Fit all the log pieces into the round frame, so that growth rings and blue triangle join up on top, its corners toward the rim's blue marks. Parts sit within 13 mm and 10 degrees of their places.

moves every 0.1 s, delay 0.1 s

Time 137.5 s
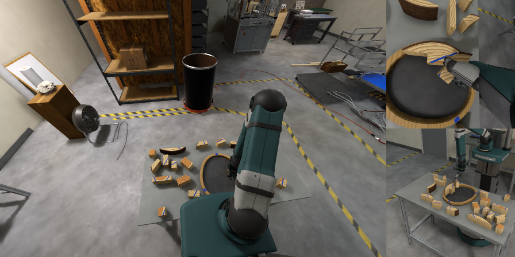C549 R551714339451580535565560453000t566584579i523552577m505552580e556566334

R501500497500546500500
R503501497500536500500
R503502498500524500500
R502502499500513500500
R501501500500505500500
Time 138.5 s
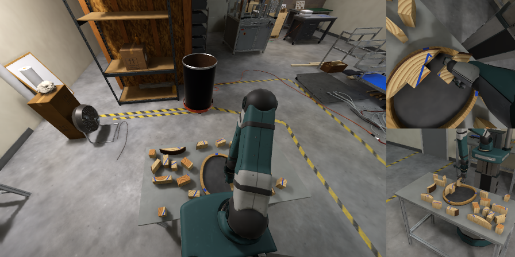C549 R553715339490580560513561421000t566584579i523552577m505552580e552568336

R501521500499501500500
R500525500
R500525500
R500523500
R500519500
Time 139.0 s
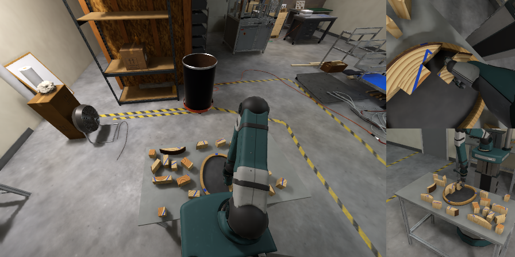C549 R553727339491580559511560421000t566584579i523552577m505552580e553580343

R500512499
R500507500
hold
hold
hold
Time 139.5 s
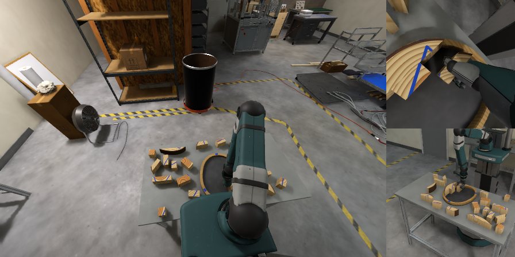C549 R553732339491580559511560421000t566584579i523552577m505552580e554586346

Rt513495499
Rt515493499
Rt515492498
Rt514491498
Rt514490497
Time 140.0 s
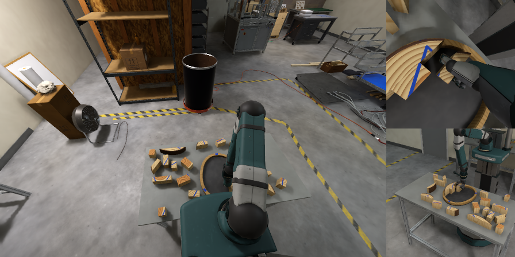C549 R553732339491580559511560421000t580577578i522552576m505552580e554586346

Rt513490497
Rt513489496
Rt512488496
Rt510489496
Rt509488497
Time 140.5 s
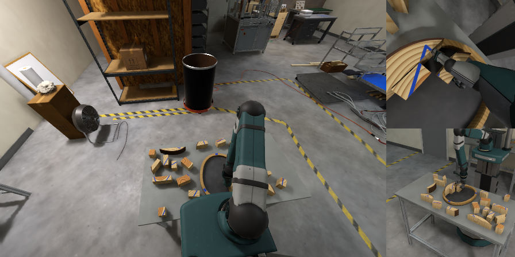C549 R553732339491580559511560421000t600562573i522552576m505552580e554586346

Rt508488496
Rt507490496
Rt505492496
Rt505495492
R500502500500502500500t503498493
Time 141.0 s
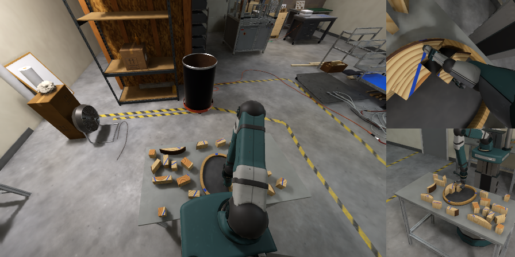C549 R553732339491580559511560421000t611547568i522552576m505552580e554586346

R499503499500504500500t502500494
R499503499500504500500t501502496
R499503500500504500500t499505497
R503502500t498507497
R508501501t497506498
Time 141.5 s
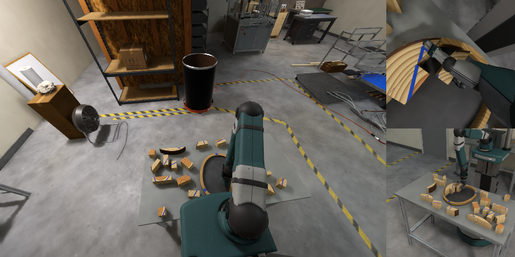C549 R553734339495580560506560420000t613549559i522551576m505552580e553588346

R514500503t498505499
R517500504t498503500
R517500505
R516500506
R514500505
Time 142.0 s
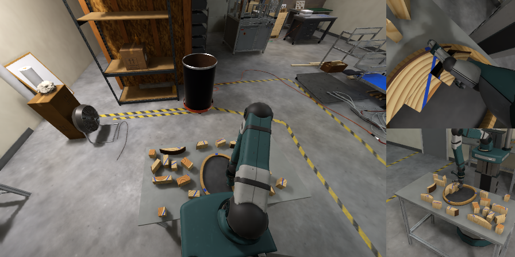C549 R561734341495580560506560420000t610555558i522552576m505552580e561587345

R511500503
R507499501t500501499
R505499501
R500499500
R497496500t500501499
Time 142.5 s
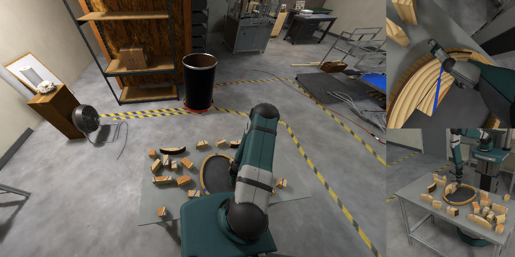C549 R565734342495580560506560420000t610556557i523551576m505552580e566587343

R496490500
R497482499500499500500t500500499
R498471496t501499499
R500462492500501500500t501498499
R501467488500502500500t501499499
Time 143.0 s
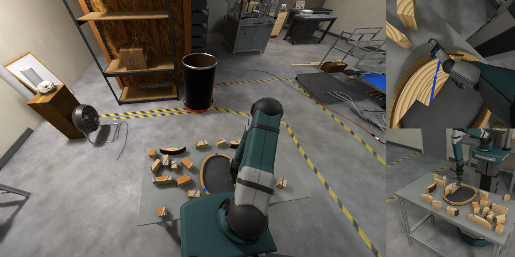C549 R564723341495580560507560420000t610556556i522551576m505552580e563578340

R502478487500503500500t501499499
R502488491
R501495496t501499499
Rt501499499
Rt501499499
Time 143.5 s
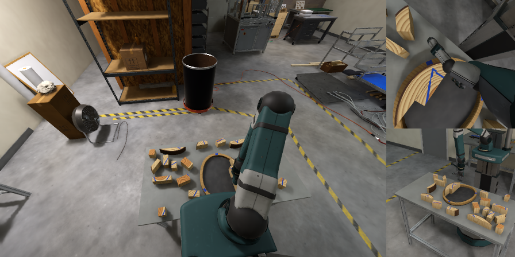C549 R564715336497580560504560420000t612554554i522551576m505552580e563567333

R500500500t501499499
Rt501498499
R498500502500498500500t501498498
R485500511500489500500
R470501521500479500500t501500499
R454501528500469500500t500501499
R443501531500464500500
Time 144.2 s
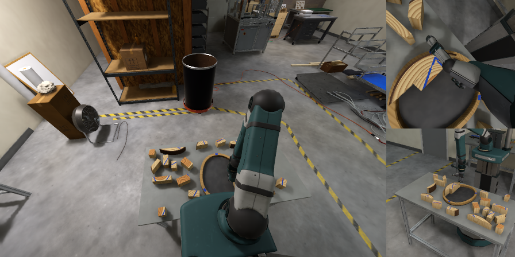C549 R555715342484580558521560423000t614552552i522551576m505552580e556567335

R438501527500463500500t500501499
R437501520500463500500
R436501514501463500500
R435502508501464500500t500500499
R435502496500463500500t501500499
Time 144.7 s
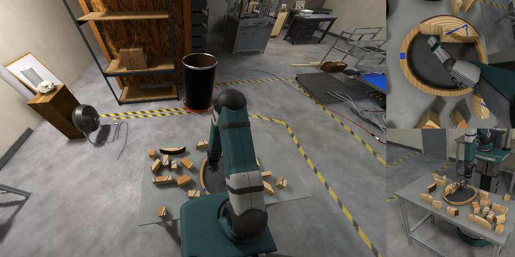C549 R519716352451580534566560454000t614553550i522551576m505552580e528568337

R436501484500462500500
R440501473500460500500t500500499
R443502467500459500500t500499499
R445502474501460500500
R445502485501462501500t500500499
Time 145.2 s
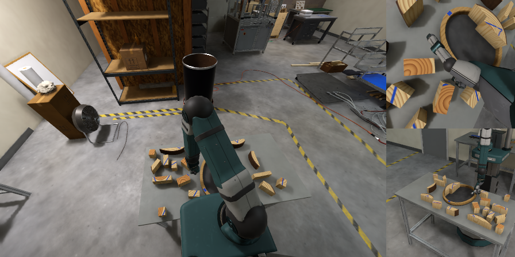C549 R486717339441580492579560510000t614553549i522551576m505552580e502570329

R445502499500465500500t500501499
R445502510500469500500
R445501515500472500500
R446501516500474500500t500500499
R453501515500479501500
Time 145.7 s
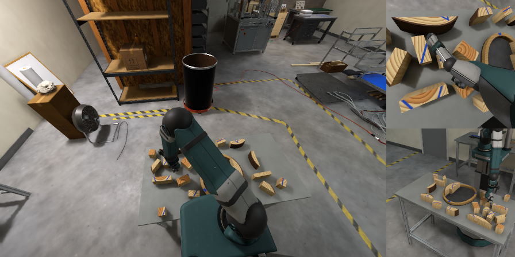C549 R456718340456580459560560553000t614553548i522551576m505552580e487575321

R465501512501484501500
R481501507501491501500t500501499
R493500503
R498500501500500500500
R500500500500500500500
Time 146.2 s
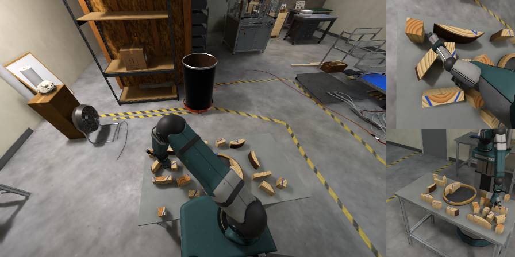C549 R444718344464580451547560564000t614554546i522551576m505552580e482581320

hold
Rt501499500
R498499500t501499499
R488497501500498500500t501499499
R476495502500496500500t501498500
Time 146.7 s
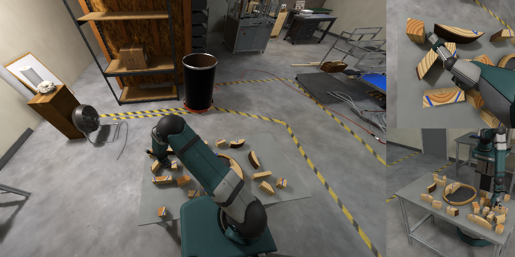C549 R442718344465580451547560565000t615553546i522551576m505552580e481581320

R467496502500495500500
R466501502500495500500t500498501
R478515502t500499501
R491528501
R499534500t500501500
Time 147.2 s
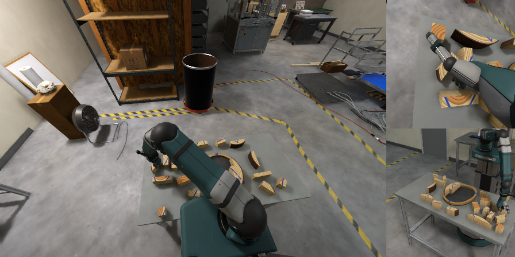C549 R429721344469580449542560568000t616551547i522551576m505552580e476588318

R501533500t500501500
R501525500t500500501
R500515500
R500507500
Rt500499501
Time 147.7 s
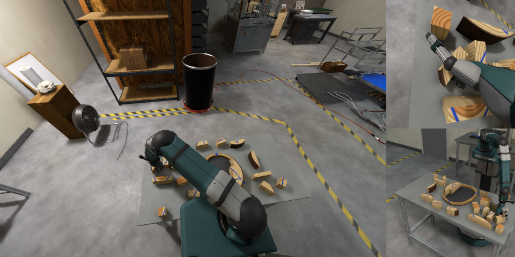C549 R428734344468580449542560568000t616552548i522551576m505552580e473600320

hold
Rt500500501
Rt499489513
Rt497488516
Rt495494518
Rt484513522
